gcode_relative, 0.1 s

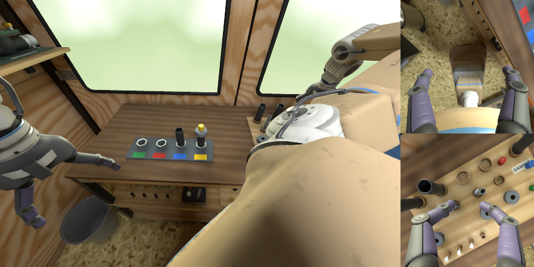R 3 -806 173, 3 -37 -93, -100 -6 -1, 45, tips 0 -31 146, 0 30 147. L 347 -2 253, 0 0 -100, 0 -100 0, 126, tips 0 75 146, 0 -74 147. Base. Head -52 45. Camera 75 -68 541, 43 -55 -71, -79 -62 0

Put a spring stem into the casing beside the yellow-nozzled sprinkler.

T1 G91 G1 X-11.9 Y-10.8 Z-8.4 A0.0 B0.1 C-1.6 S44.5
